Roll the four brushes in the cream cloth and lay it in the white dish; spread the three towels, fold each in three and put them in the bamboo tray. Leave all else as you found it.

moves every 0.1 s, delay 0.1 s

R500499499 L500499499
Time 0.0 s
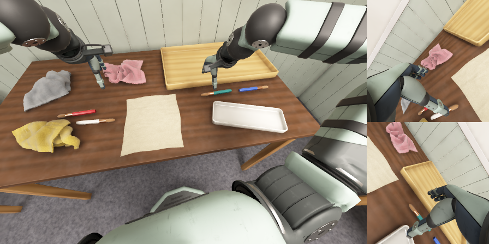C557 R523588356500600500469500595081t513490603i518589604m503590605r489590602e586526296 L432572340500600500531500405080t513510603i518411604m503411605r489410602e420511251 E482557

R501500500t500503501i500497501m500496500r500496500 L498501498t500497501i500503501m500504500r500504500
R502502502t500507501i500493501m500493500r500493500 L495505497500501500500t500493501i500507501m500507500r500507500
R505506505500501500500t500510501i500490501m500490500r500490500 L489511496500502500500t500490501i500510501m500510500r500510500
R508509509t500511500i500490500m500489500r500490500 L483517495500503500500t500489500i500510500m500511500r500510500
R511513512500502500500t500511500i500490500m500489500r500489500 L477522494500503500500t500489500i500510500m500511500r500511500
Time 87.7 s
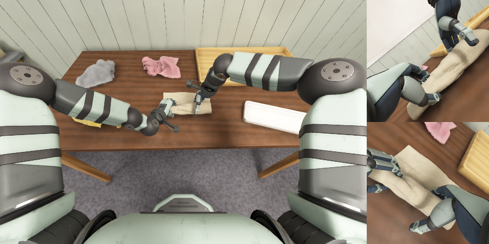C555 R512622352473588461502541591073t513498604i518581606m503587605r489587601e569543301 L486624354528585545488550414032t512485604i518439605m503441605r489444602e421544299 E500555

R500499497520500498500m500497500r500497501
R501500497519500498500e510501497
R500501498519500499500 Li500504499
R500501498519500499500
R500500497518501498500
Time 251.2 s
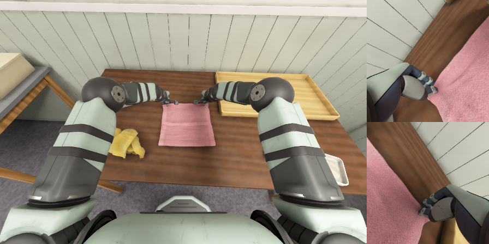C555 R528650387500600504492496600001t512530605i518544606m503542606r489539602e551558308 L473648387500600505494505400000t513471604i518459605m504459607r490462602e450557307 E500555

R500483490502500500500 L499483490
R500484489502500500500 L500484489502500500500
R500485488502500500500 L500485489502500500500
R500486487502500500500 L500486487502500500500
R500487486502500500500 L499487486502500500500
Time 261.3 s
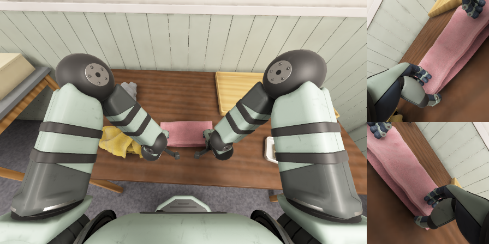C555 R526650324500599511491489599040t512513604i518566605m503566605r489566602e548540302 L476649324500599511492511401040t512487604i518434605m503435605r489433602e452542302 E500555

L500503500
hold
R500500499i500500501
Lm500499501
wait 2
R500501499i500501500m501500500 L500500499
L500501499m500499500
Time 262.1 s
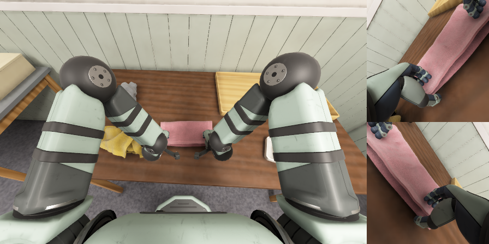C555 R526651325500599511491489599040t512513604i518565606m503566605r489567602e548541303 L476650324500599511492511401040t512487604i518434605m503435605r489433602e452543303 E500555

R500501499
R499501499 L500501499
R499502499 Lm500498500
L500501500
Li500500501
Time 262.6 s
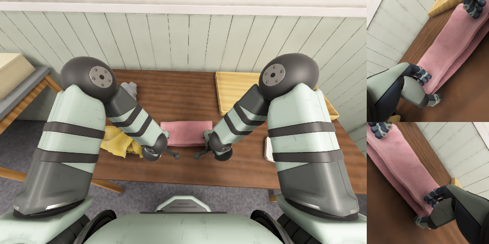C555 R526652325500599512491488599040t512513604i518566606m504566605r489567602e547542304 L476650324500599511492511401040t512487604i518434605m503434605r489433602e452544304 E500555

Ri499501499 L500501499
Rm499500500 L500501499
L500502499m500499501
hold
R500502499 L500501499500500500500
Ri500501501 Li500499500
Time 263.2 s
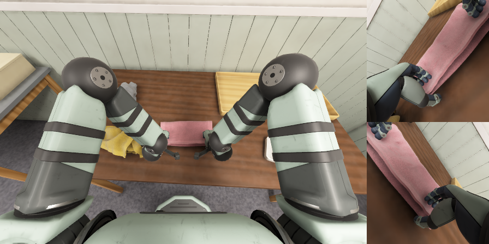C555 R526652325500599512491488599041t512513604i517566605m503566605r489567602e547542304 L476651325500599511492511401040t512487604i518435606m503434605r489433602e452544304 E500555

Li500499500
Rt500502500i501499501m500499501r500498500 Lt500498500i500504499m500501500r500502500
R500501501t500505500i501496500m500496500r500495500 L500501501t500495500i500506499m500505500r500505500
R500501502i500495500m500495500 L500501502r500506500
R499501502t500504500i500495500m500495500r500495500 L500501502i500505500m500505500r500506500
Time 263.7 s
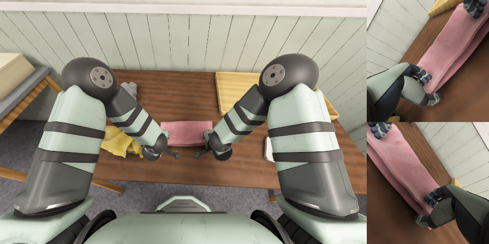C555 R526652325500599512491488599036t512515604i518564605m503564605r489564602e547542304 L476651325500599512492512401034t513484604i518437605m503437605r490436603e452544304 E500555

R499501501t500504500i500495500m500496500r500495500 L500501501t500497500i500504500m500505500r500506500
R500502501t500504500i500495500m500496500r500495500 L500501501i500504500m500504500r500506500
R500502502t500504500i500495500m500496500r500495500 L500501501t500497500i500505500m500504500r500506499
R500501502t500504500i500494500m500496501r500495500 L500502501t500497500m500504500r500506499
R500501501t500504500i500494500m500496501r500495500 L500502501t500497500i500505500m500504500r500506500
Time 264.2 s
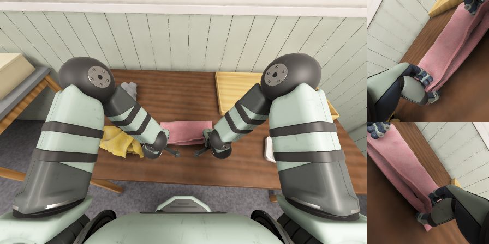C555 R526652327500599512491488599025t513520605i517557605m503557605r489557602e548542304 L476650327500599512492512401024t513480604i518444605m503443605r489445602e451544304 E500555

R500502501t500505500i500494500m500496501r500495500 L500501501t500497500i500505500m500504500r500505500
R500502501t499505500i500493500m500495500r500495500 L500501502t500496500i500505500m500504500r500505500
R500502502t499505500i500493500m500495500r500495500 L500502502i500506500m500504501r500506500
Rt500505500i500492499m500495500r500494500 L500502501t500496500i500506500m500504501r500506500
R500502500t500506500i500492499m500495500r500494500 L500502500t499495500i500506500m500504501r500506500
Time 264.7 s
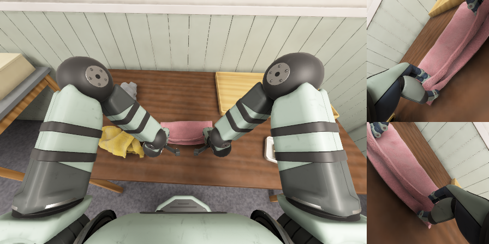C555 R526651329500599512491488599013t513525605i517550606m503551605r489550602e549542304 L476650328500599512492512401015t513478605i518450606m503450605r489452603e450544304 E500555

Rt500507499i500492499m500495500r500494500 Lt500494500i500507499m500505500r500506499
Rt500508499i500497499m500495500r500494499 L500502499t500498500i500508499m500505500r500507499
Rt500504499i500498499m500494500r500493499 Li500508498m500506499
Rt500506499i500497499m500498499r500493499 Li500508498m500501499
R500502498t502520493i499488495m501494497 L500502498t500486497i499506498m500503498
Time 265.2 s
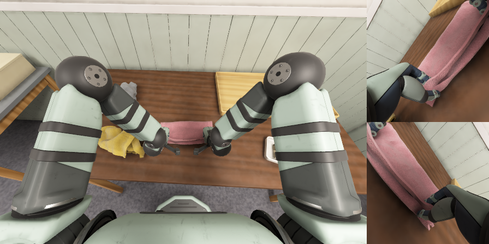C555 R526651329500599512491488599008t512525606i517545606m503546606r489542603e549541303 L476650329500599512492512401012t513480606i518457606m503454606r489461602e450544304 E500555

Rt503533486i498481491m501491495 Lt502473491i498512495m500506497
Rt505540479i498477488m501489494 Lt503462483i498518490m501510495
Lt504463481i499520489m501510495
Rr502493497 Lt503465482
hold
Lt503465482i498521489m500508496
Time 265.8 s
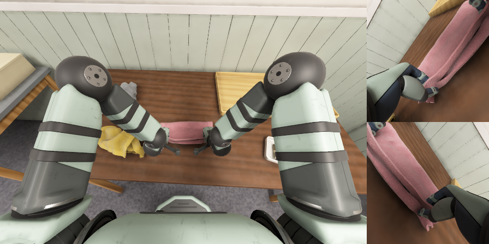C555 R526651329500599512491488599003t513528605i518543606m503544605r488540603e549541304 L477650329500599511492511401002t515473604i517458605m504457604r489461602e450544304 E500555

hold
L499501499
R500500499500500500500 L499499500m500509496
R500497500501500500500 L499496501501500500500t503464482
R500491502502501500500 L498491502503500500500
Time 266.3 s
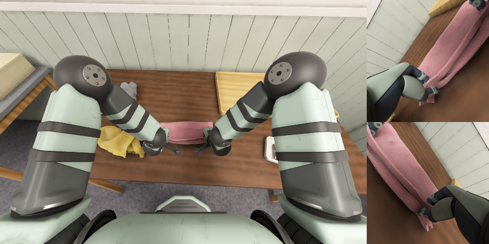C555 R526651329500599512490488599003t513528605i518543606m503544605r489538602e549541303 L476650329500599511492511401001t515473604i518458605m502459603r489461602e450543304 E500555

R500485504503501500500 L498485503504500500500i497522488r500501500
R500480505505500500500 L499480504505500500500t503464481
R500477506507500500500 L499477505506500500500m502508496
R500476507508500500500 L500476507507500500500
R500477508508500500500 L500477508508500500500
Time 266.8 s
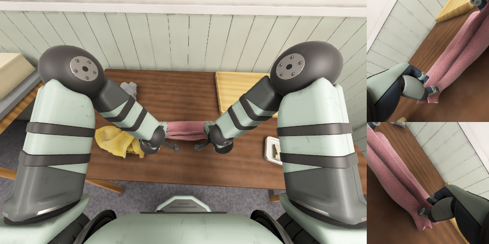C555 R526642332500598520491480598003t513529605i518543606m503545605r489538602e549535300 L475641331500598520492520402001t515472605i518457606m502459604r489462602e450537300 E500555

R500478508507500500500 L500478509508500500500m503509496
R500479509507500500500 L500479510508500500500
R500479511508500500500 L500479511507500500500t503464481
R500480512508500500500 L500480512507500500500
R500480514508500500500 L500480513508500500500
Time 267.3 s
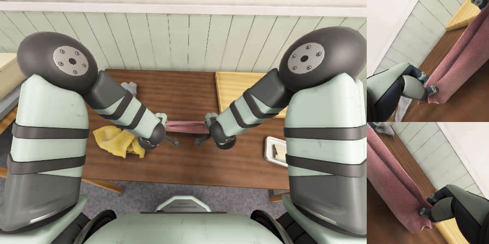C555 R526631338500594533491467594003t513529605i518544606m503545605r489538602e548529296 L475629338500594533492533406001t515472605i518457606m502459605r489462602e451531296 E500555

R500481514508500500500 L500481514508500500500i497524487
R500482515508500500500 L500482515508500500500
R500482515508500500500 L500482516508500500500t503464481
R500483516508501500500 L500483516508500500500
R500485517508501500500 L500485517508500500500
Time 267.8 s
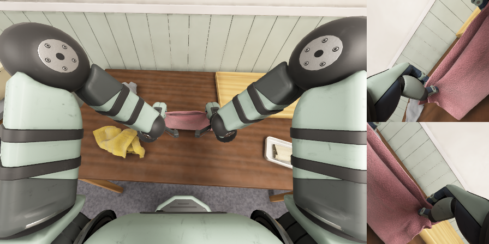C555 R526621347500589546491454589002t513529605i518544606m503545605r489538602e548525293 L475619347500589546492546412001t515471605i518457606m502459605r489462602e451527294 E500555

R500487518507500500500 L500486518507500500500
R500487519507500500500 L500487519507500500500
R500489517507500500500 L500489517506500500500
R499491514506500500500 L500491514505500500500e494503503
R499493510504500500500 L500493510504500500500
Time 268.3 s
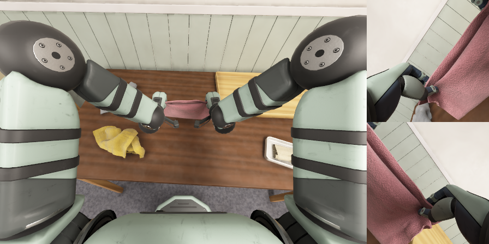C555 R526614357500583557491444582002t513530605i518544606m503545605r489538602e548525293 L475613357500583556492556417001t515471605i518457606m502459605r489462602e449527293 E500555

R500496506 L500496506503500500500
R500498502501500500500 L500498502
hold
hold
hold
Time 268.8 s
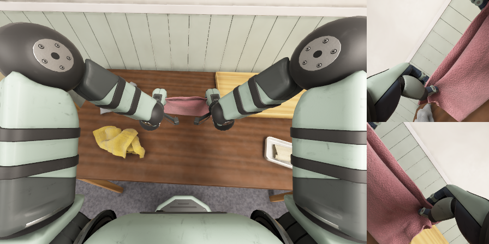C555 R526613360500581559491442581002t513530605i518544606m503545605r489538602e549525293 L475612359499581559491559419001t515471605i518457606m502459605r489462602e448527294 E500555

hold
hold
hold
hold
hold
